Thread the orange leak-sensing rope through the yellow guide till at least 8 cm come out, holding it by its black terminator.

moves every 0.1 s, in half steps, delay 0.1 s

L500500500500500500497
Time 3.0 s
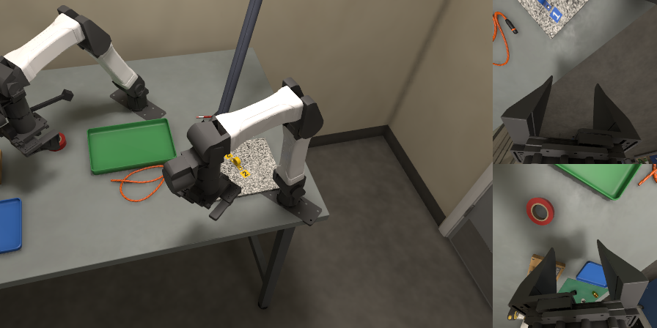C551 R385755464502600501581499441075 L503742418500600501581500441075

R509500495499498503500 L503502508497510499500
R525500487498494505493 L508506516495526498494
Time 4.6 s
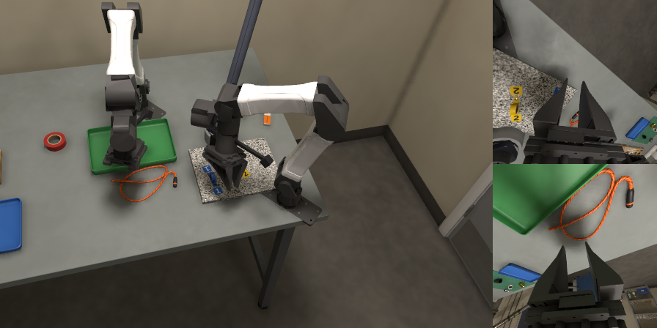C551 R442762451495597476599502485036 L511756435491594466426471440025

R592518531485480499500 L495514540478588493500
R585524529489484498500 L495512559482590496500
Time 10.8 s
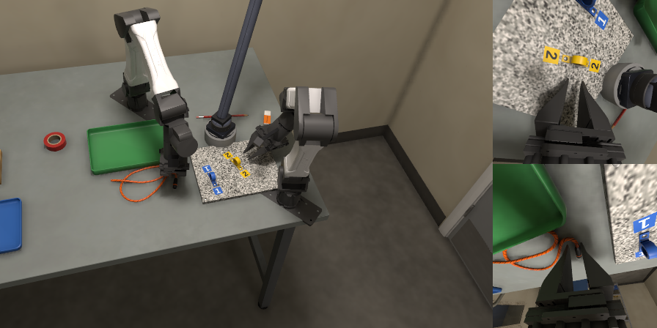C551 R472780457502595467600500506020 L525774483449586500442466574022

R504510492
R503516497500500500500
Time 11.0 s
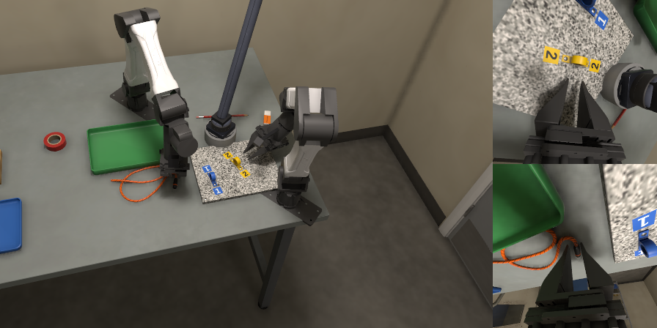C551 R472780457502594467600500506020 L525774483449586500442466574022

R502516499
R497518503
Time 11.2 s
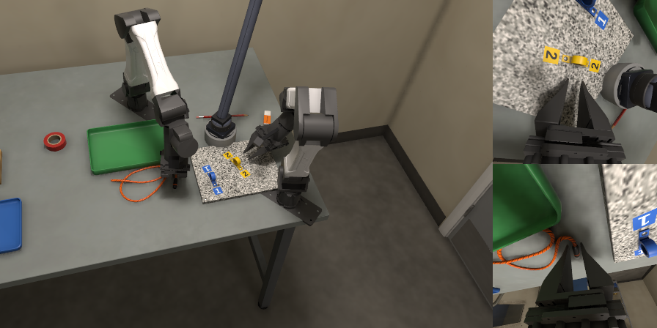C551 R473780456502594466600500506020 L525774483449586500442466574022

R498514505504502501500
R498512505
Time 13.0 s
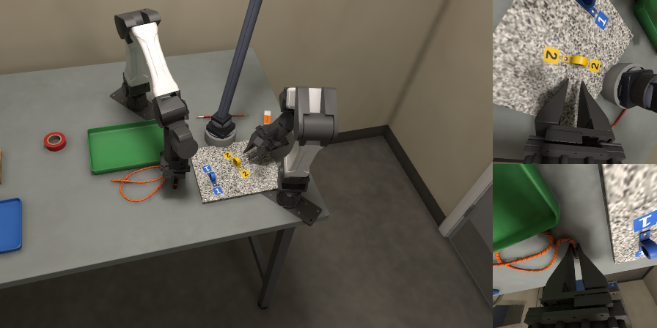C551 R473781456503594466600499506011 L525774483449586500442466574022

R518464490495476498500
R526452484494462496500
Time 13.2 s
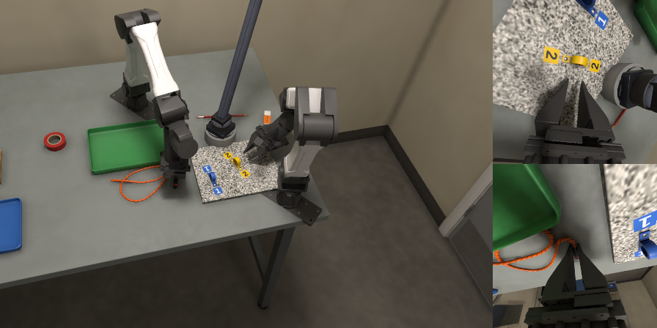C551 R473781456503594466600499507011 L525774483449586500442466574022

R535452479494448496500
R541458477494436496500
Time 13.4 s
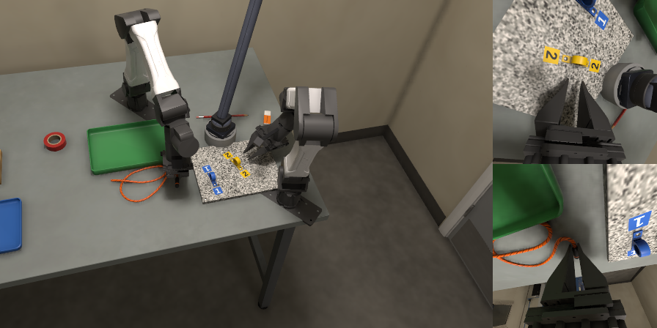C551 R475778455508594467598499520011 L525774483449586500442466574022

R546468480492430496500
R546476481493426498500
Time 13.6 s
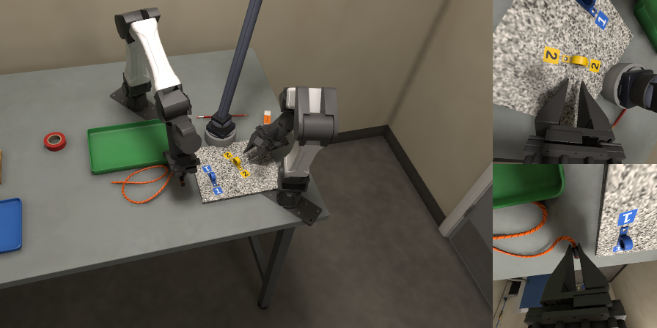C551 R478773453516593467592498539012 L525774483449586500442466574022

R547484488494426500500
R549488489494426500500
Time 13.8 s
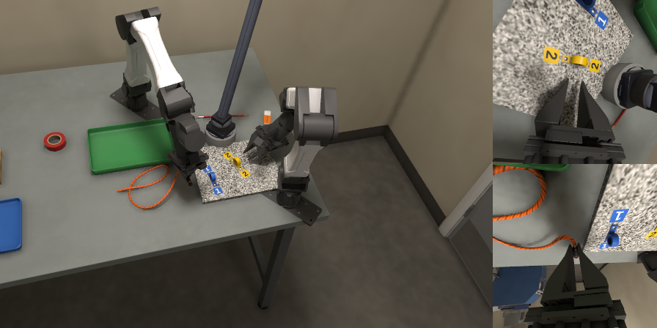C551 R483770451524592469580499561011 L525774483449586500442466574022

R550492493491428499500
R551494495489426500500
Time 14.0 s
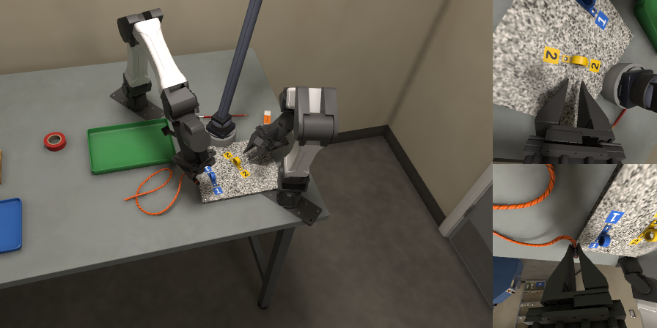C551 R487769450531591474562501578011 L525774483449586500442466574022

R551498499490428501500
R550502503490428501500
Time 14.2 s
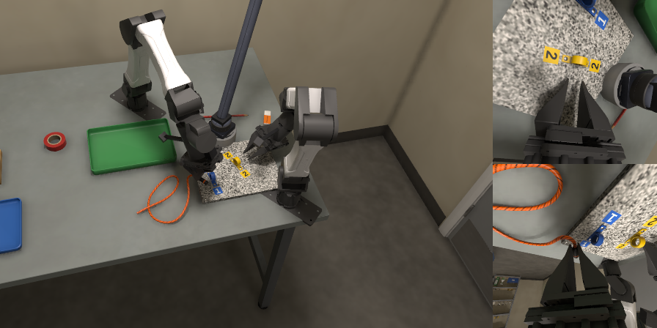C551 R491769450537591479541504591011 L525774483449586500442466574022

R550506510490426501500
R548506515490426501500
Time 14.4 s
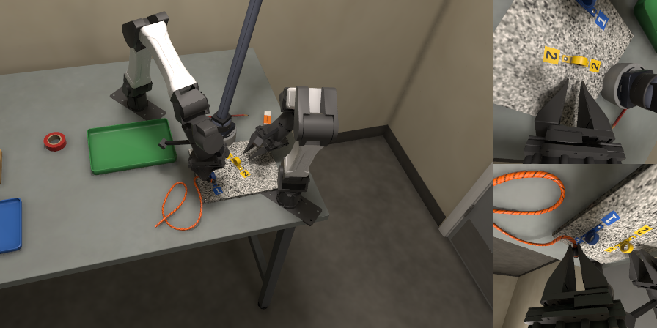C551 R496769450540590485518508598011 L525774483449586500442466574022

R546506522488428502500
R544508527489428504500
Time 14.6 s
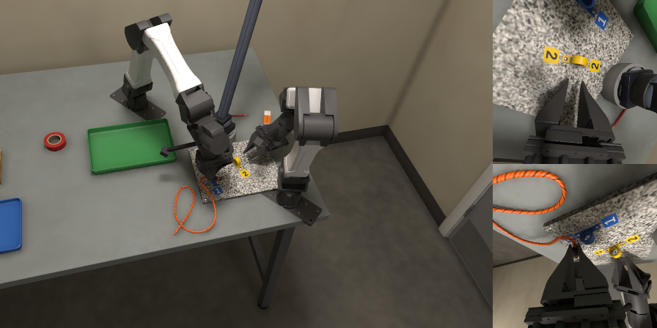C551 R499769451542590490499511599011 L525774483449586500442466574022

R538512535489432506500
R532516537491438505500
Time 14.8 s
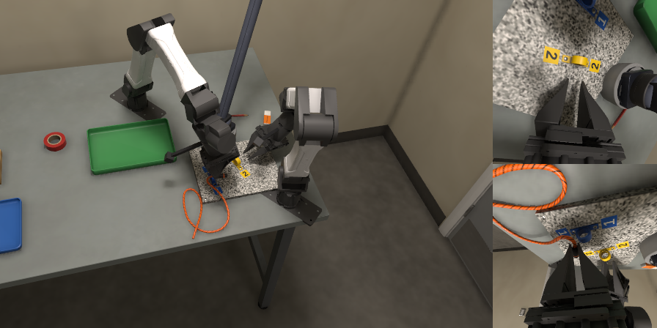C551 R504770454542591498470516594011 L525774483449586500442466574022

R525510536492450503500
R517508530494462502500
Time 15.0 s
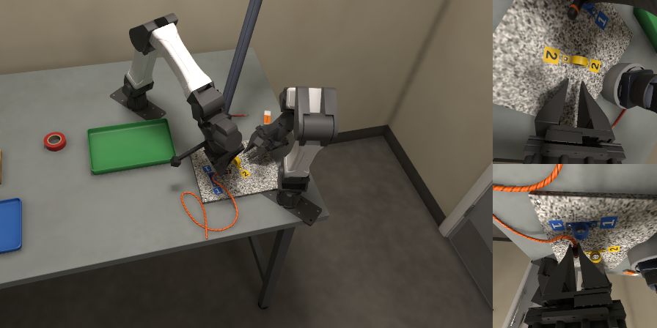C551 R506770456541591502455518587011 L525774483449586500442466574022

R508506523499478503500
hold
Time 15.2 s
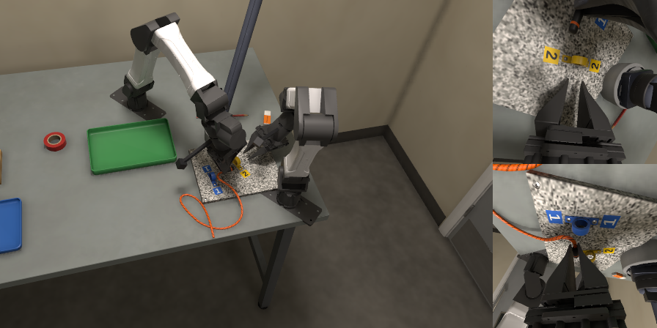C551 R508770458540592505442521579011 L525774483449586500442466574022

hold
hold
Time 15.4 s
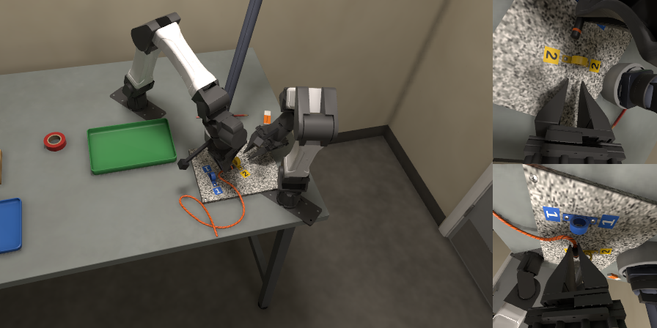C551 R509771460538592507437521575011 L525774483449586500442466574022

R502500506502496493500
R503500508502494489500
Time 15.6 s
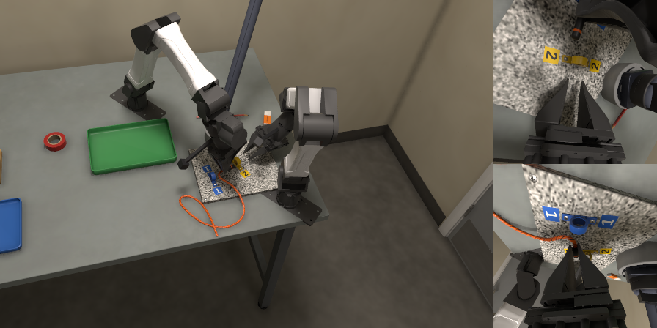C551 R509771460538592507437521575011 L525774483449586500442466574022

R505502513505492483500
R505500513505492483500
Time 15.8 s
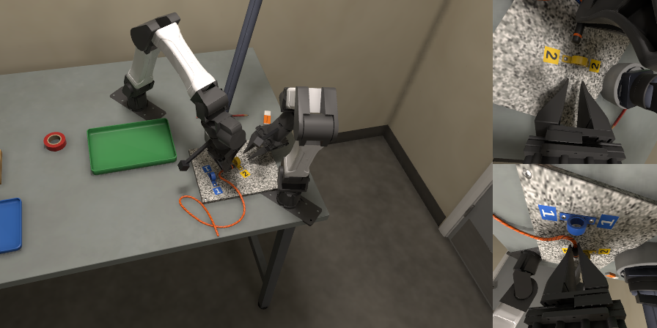C551 R509772461541591510436521574011 L525774483449586500442466574022

R505500515504492486500
R506500517500494489500
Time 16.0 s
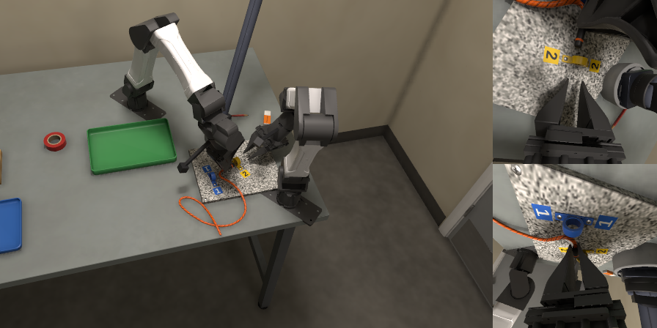C551 R509773462544589512436522573011 L525774483449586500442466574022

R505500515
R503498509501500496500
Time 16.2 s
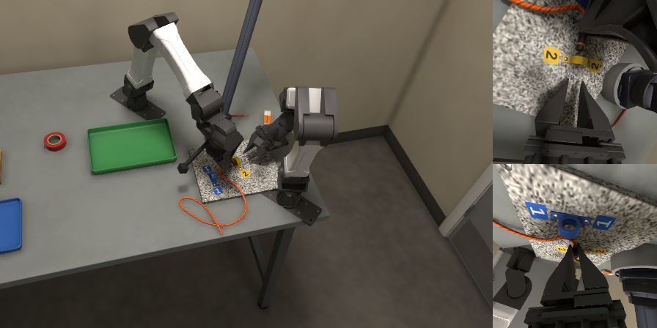C551 R509774464547587514435523572011 L525774483449586500442466574022

R505496507
R506494506
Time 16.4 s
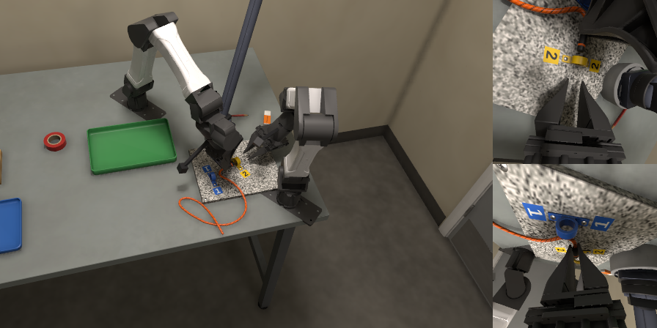C551 R509774465547587514435523573011 L525774483449586500442466574022

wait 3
R507496508
R508496510 L492500496501500502500
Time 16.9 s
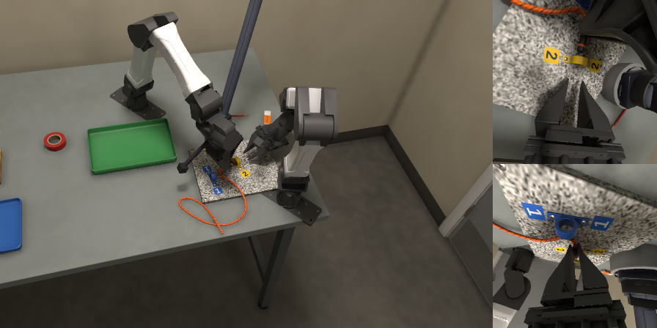C551 R509774465547587514435523573011 L525774483449586500442466574022

R509498514499498498500 L487498494503500503500
R512496515 L483498489
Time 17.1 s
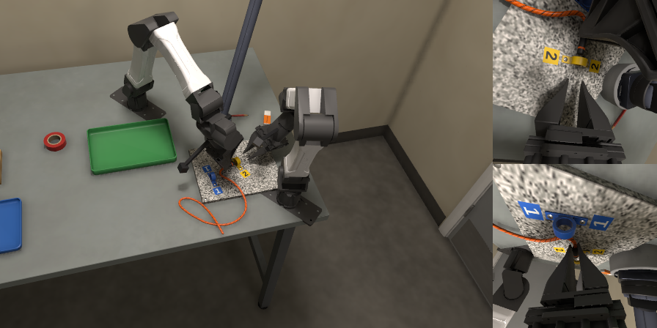C551 R510775466547587514435523573011 L525774483449586501442465574022

R514496516501498496500 L481498488503500503500
R518498515502498495500 L478498486501500504500
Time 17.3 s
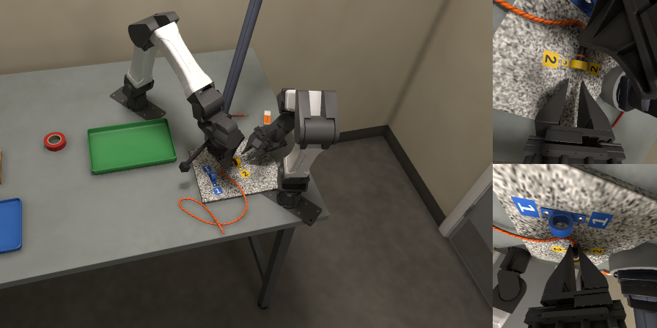C551 R511775467547587515435523572011 L523774482449586501442464573022

R521502516504498494500 L478498486
R525502517504496494500 L481500488
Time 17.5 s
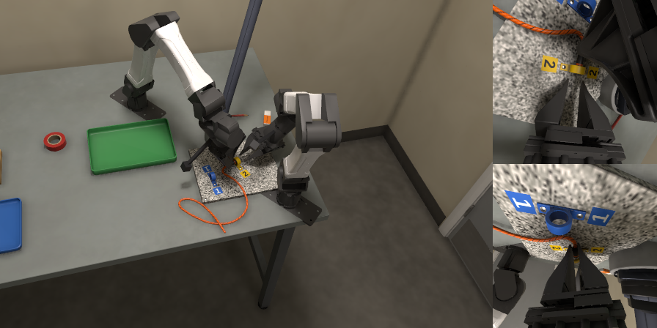C551 R512775468548586516435523572011 L521774481448586502442464573022

R525502517506496494500 L483500489
R522504514506496494500 L488502491501500502500
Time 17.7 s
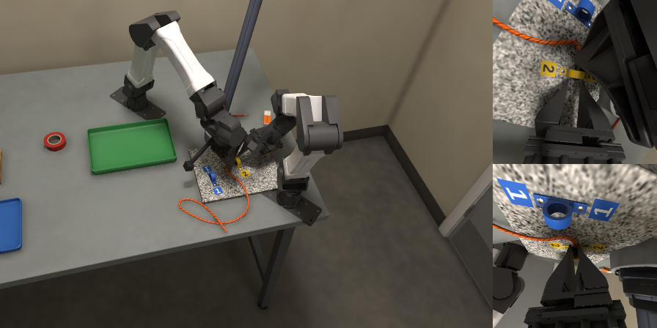C551 R514775470549586517434524571011 L520774480448585502443464573022

R519504510 L491502493
R516504509505496496500
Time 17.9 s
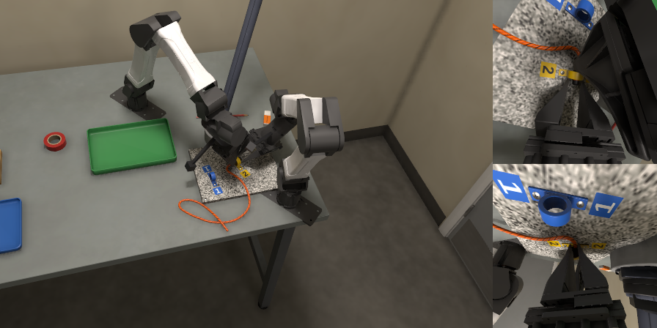C551 R515775470550585518434523571011 L520774480449586503443463573022

hold
hold
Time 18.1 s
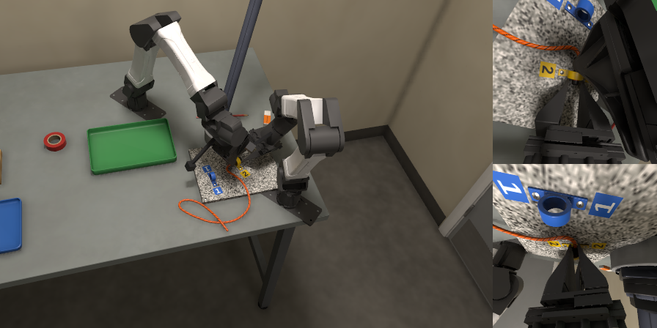C551 R515775470550585518434523572011 L520774480449586503443463573022

hold
L493502492497498503485
hold
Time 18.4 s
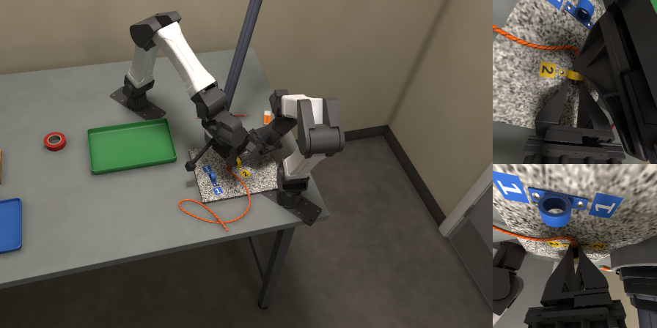C551 R515775470550585518434523572011 L520774480449586503443463573022

hold
hold
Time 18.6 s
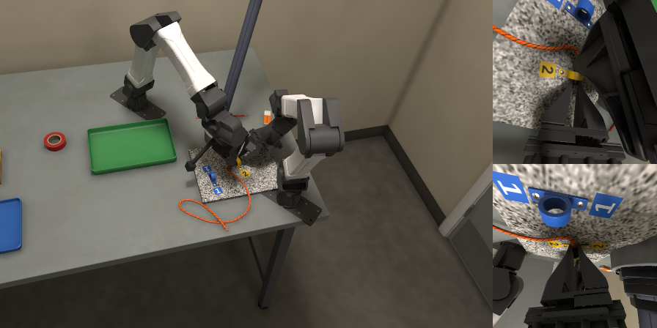C551 R515775470550585518434523572011 L520774480449586503443463573011

hold
hold
R516502509502496495511
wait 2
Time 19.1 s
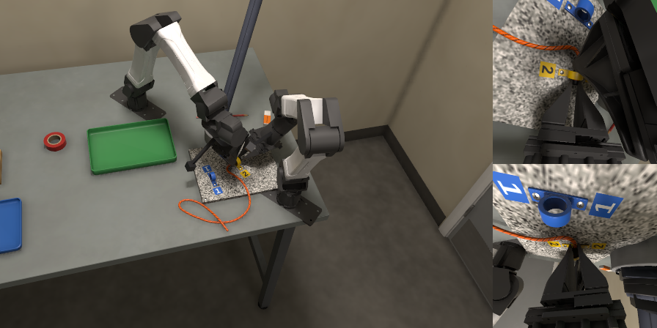C551 R515775470550585518434523572013 L520774480449586503443463573011

hold
R510498503502498495500 L497500497497500503500
R502486493501500496500 L503496508499502503500
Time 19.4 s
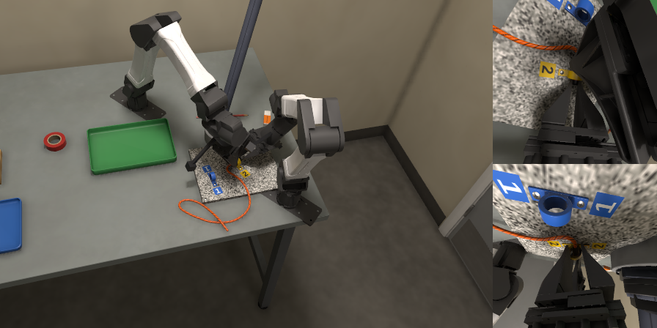C551 R515775470550585518434523572022 L520774480449586503443463573011

R493478487499500496503 L510494516499504503500
R491470486 L517494519497506503500
